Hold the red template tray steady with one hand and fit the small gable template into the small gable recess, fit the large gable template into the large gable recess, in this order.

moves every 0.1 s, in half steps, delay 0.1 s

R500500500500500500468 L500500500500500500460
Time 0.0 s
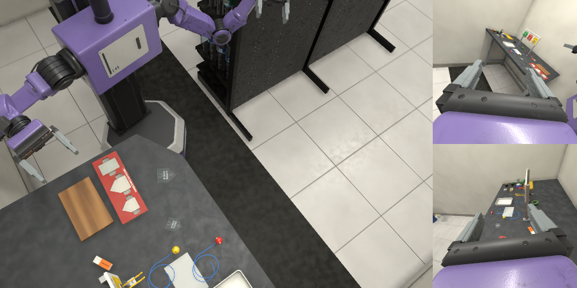C563 R404701335575524438436500423094e312751391 L556720489495516401403476501094e511779531

L507502490501494498460
L516504474501482494460
L533508453504468486460
L547512440508454482460
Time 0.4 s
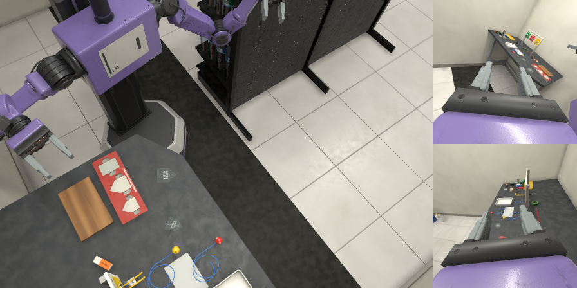C563 R404701335575524438436500423062e312751391 L559721486503517401402479494026e510780528

L559514435513444477474
L567514436519436473500
L566512449522438473500
L559512463525444474500
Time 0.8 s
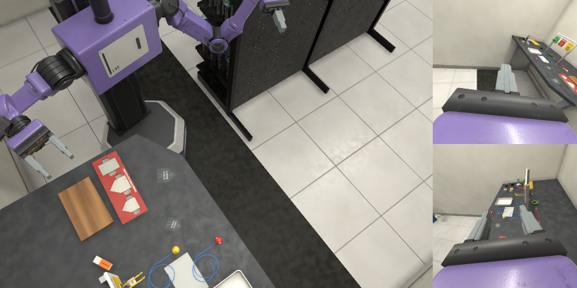C563 R404701335575524438436500423062e312751391 L569723475536523409408494462000e508784521

L550510477525450479500e489506442
L546510486531454481500e484490372
L544510492534454483500e471470310
L541510492542456486500e460448292
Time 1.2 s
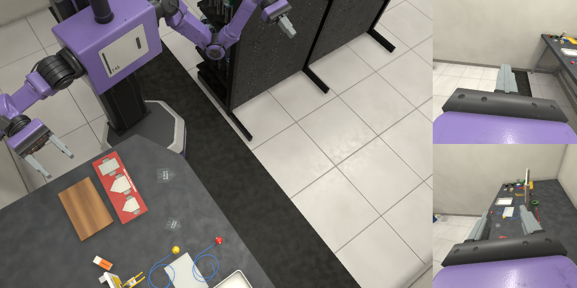C563 R404701335575524438436500423062e312751391 L577725473561529427421512439000e505783506

L534512498552456493500e449426305
L528512506560458499500e447412330
L519514511569464508500e453404364
L511514514574474517500e463402395
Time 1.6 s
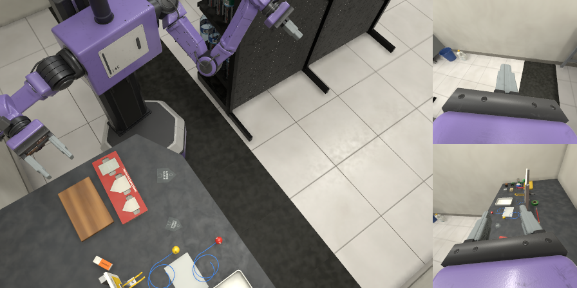C563 R404701335575524438436500423062e312751391 L582727473576545454437534430000e497771477

L503512512574488525500e482398425
L495510511570504535500e490390440
L491510509560522541500e500380456
L491512509550536545500e498364462
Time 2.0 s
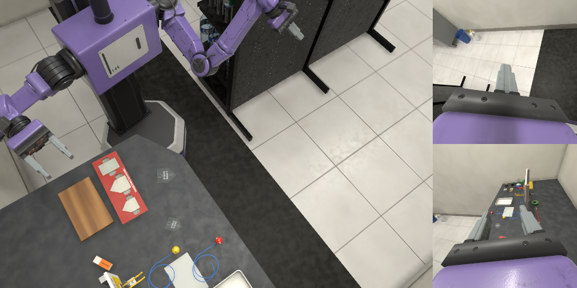C563 R404701335575524438436500423062e312751391 L583729475568570477432548445000e495754466

L497514512539550544500e504360478
Re500502500 L502522514527560541500e508360493
L508534517515568534500e516370512
L514548513503572526500e518384524
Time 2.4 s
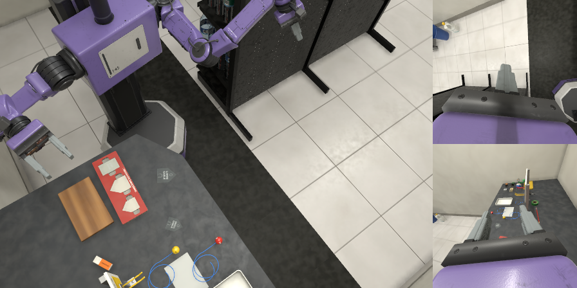C563 R404701335575524438436500423062e312751391 L583732477542587475410537478000e496732464

L511566496487572518500e514402526
L500576471472568513500e507410528
L477576441457558511500e493412521
L455572417448548513500e478392527
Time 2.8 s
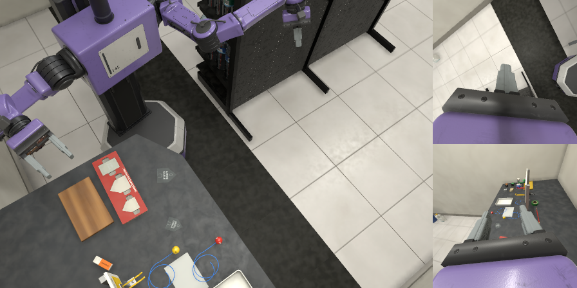C563 R404701335575524438436500423062e312751391 L583744475520586453405528511000e498716468

L430560395443542513500e466370540
L409548377442538515500e466356564
L393534369447534515500e469362581
L385524367451532515500e481380599
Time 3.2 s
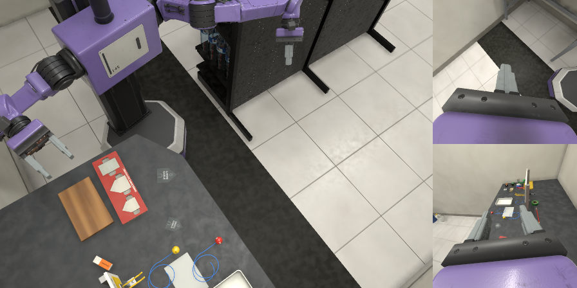C563 R404701335575524438436500423062e312751391 L571753457500567426406526524000e493695476

L382514370455528512500e493400609
L379508376459526508500e508420621
L376502381463524505500e522440629
R502500501 L374500387467522500500e536464636
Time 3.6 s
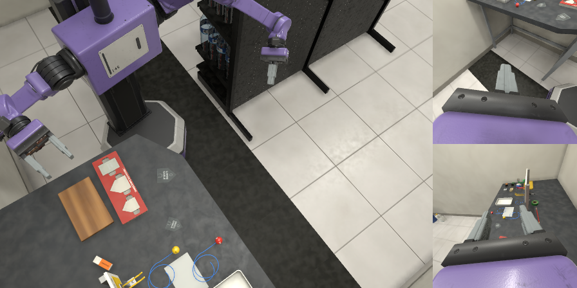C563 R404701335575524438436500423062e312751391 L552755436485547413409528531000e493680494

R510510498501498503500 L371498392470520497500e552490636
R520524494503496503500e494488504 L370496396474520495500e563516631
R538544489506494507500 L366496403479518493500e570538616
R553560485508490510500 L364498408483516490500e572558597
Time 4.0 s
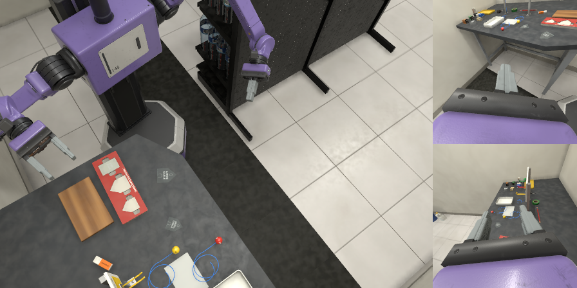C563 R407704334575526439437500422062e311750391 L531755419476534409414537536000e502681515

R567572483509488513500 L360498417487514490500e568568571
R574578479509488513500 L357502423493514490500e566576548
R578580479509488513500 L355504433499514493500e562580524
R578582479509488513500 L352506438503514495500e559586505
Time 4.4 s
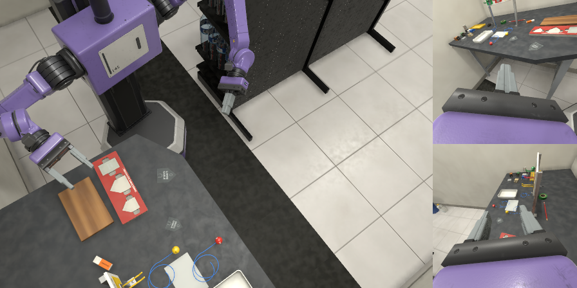C563 R418716331577534446443500418062e313745388 L507754405470531410420544541000e512692524

R578582479509488513500 L349506446506512496500e554588488
R578582479509488513500 L348506452510510498500e547588469
R578582479509488513500 L347508455513506501500e537576449
R578582479509488515500 L347508458515502505500e522560429
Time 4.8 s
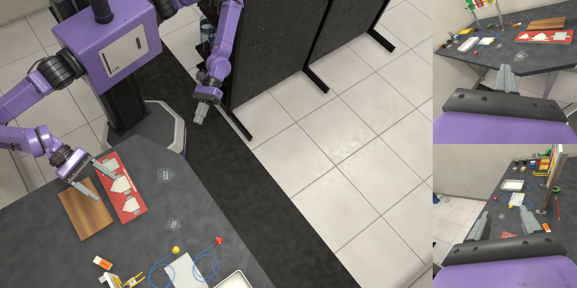C563 R431729327577543453448501414062e317737383 L483754397465535413425545548000e520705521

R578580479507486514500 L345510459520500509500e509546409
R578582479507486514500 L343514463525496514500e496538395
R578580479507486514500 L340520465527492517500e482528382
R577582481507488514500 L341526466531486519500e465518371
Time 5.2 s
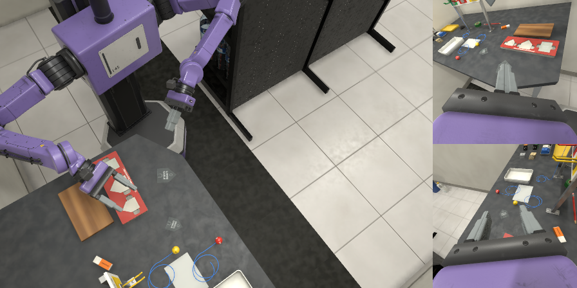C563 R444743324577551461455500411062e325726377 L458755390465544417422535552000e520710505

R575582480506488516500 L344532465532478521500
R573584481506486516500 L347540464534472522500
R571586480508486517500 L350552466536466521500
R569588484507484519500 L354562468537462519500e392506362
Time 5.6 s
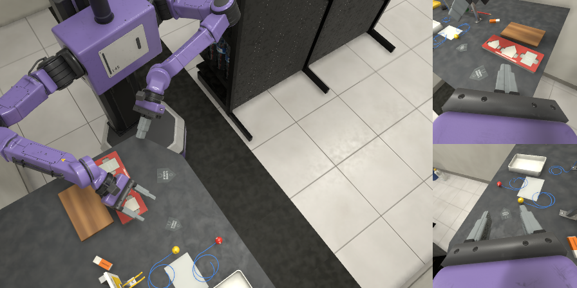C563 R456756320574560469462500408062e338719371 L433760384470554422413518545000e510711483

R565588484507484519500 L366572475536460517500e383510376
R557586487506484520500 L380574482533460515500e384518393
R544574490505486518500 L406568489528466511500e404530418
R531558495504488515500 L427556495521474507500
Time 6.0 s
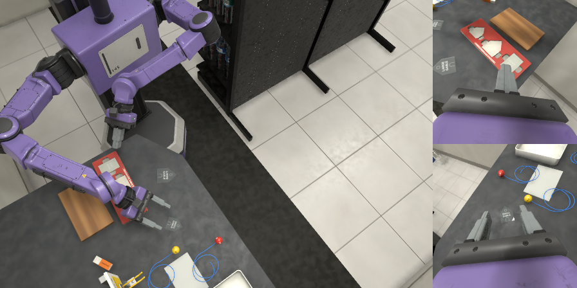C563 R465771318569569478470500405062e353719367 L413771380481566428404504528000e491713465

R519536498502492510500 L456538500513484506500
R509520500 L477522502507492503500
hold
hold
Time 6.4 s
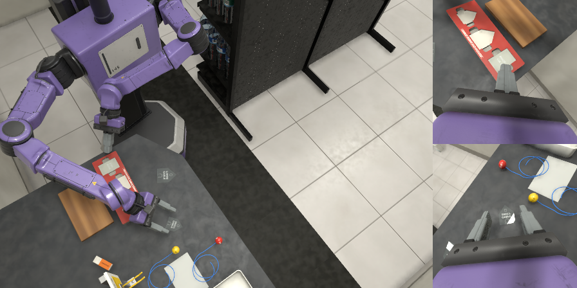C563 R468776317567572481473500404062e358720366 L407775380485570431402500521000e485716460

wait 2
R504508500 L504506500
R510518498500498500500 L509514500
R514532498 L512526499
R515540496 L512536497
